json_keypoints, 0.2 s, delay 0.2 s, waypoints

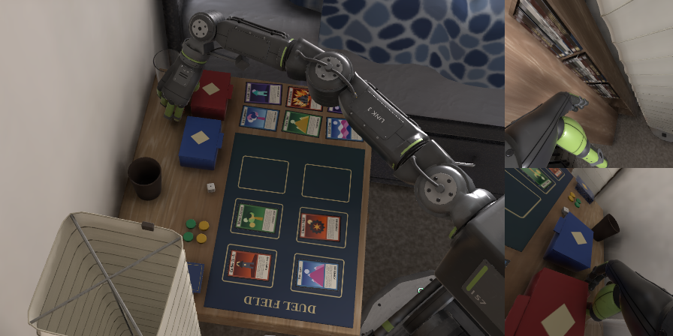R 253 -792 677, 6 -20 -98, 90 43 -4, 25, tips 15 27 125, 23 68 125, 6 67 126, -10 40 66, -21 39 60. L 585 -74 875, 0 0 -100, -100 0 0, 96, tips 15 12 123, 21 -106 124, 4 -106 125, -13 -107 122, -28 -104 102. Camera 696 18 1997, -32 -38 -87, -80 60 2
{"right": {"points": [246.5, -768.1, 794.8, 233.0, -802.2, 678.3, 273.8, -782.5, 676.6], "thumb": [15.2, 27.0, 124.6], "index": [23.1, 68.2, 125.3], "middle": [6.4, 66.7, 125.7], "ring": [-9.9, 40.3, 66.0], "little": [-21.3, 39.2, 59.8]}, "left": {"points": [585.3, -74.2, 995.1, 527.2, -74.0, 875.2, 643.2, -73.8, 875.0], "thumb": [15.0, 12.0, 123.1], "index": [21.1, -105.6, 124.2], "middle": [4.0, -106.2, 125.3], "ring": [-12.6, -106.9, 121.5], "little": [-28.2, -104.3, 102.2]}}

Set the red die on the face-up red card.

{"right": {"points": [246.3, -766.1, 793.4, 238.8, -797.4, 676.9, 264.9, -784.9, 675.4], "thumb": [15.3, 35.5, 124.6], "index": [23.6, 60.2, 125.7], "middle": [6.4, 57.1, 125.7], "ring": [-10.0, 40.4, 65.0], "little": [-21.5, 39.2, 59.4]}, "left": {"points": [585.7, -73.6, 994.7, 527.6, -73.6, 874.7, 643.6, -73.4, 874.6]}}
